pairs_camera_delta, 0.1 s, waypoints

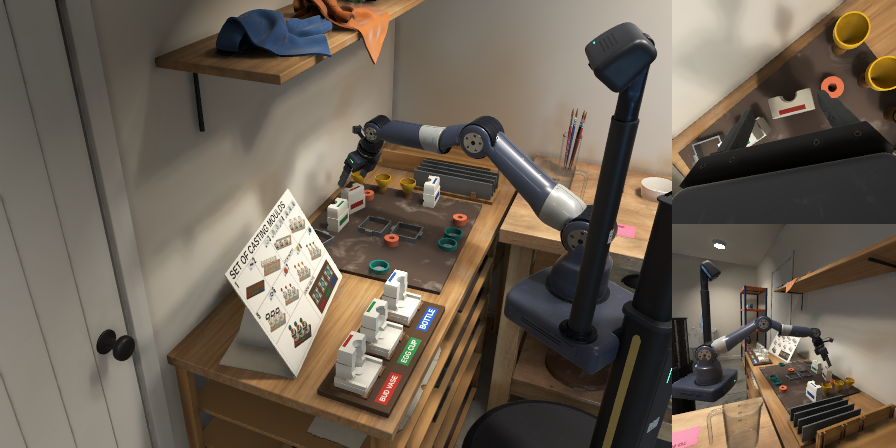R 54 -148 2095, -32 60 73, 71 -35 61, 92. Base. Camera 1050, -1 -87 -50

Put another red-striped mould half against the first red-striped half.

position x=+0 y=+0 z=+1 rotation rx=+0.2 ry=+0.0 rz=+0.1 | base forward=+1 left=-1 turn_left=+0.0
